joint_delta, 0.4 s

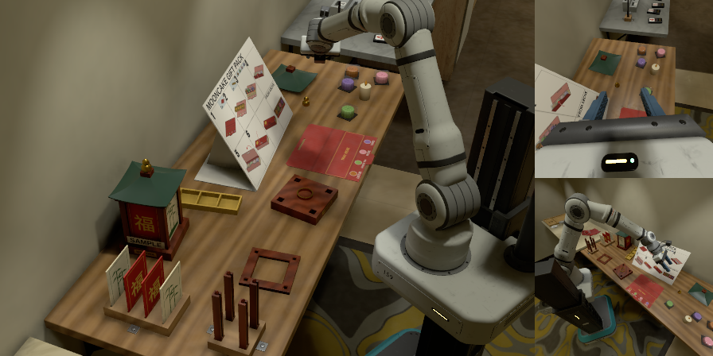R joints 101 28 96 -63 28 -97, -169 -653 277, -53 -51 -67, -70 71 1, 60. Torso joints 513. Base. Camera 1108 621 1242, -50 -60 -62, -77 64 1

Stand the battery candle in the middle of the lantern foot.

R498502499501501500500 B523500445
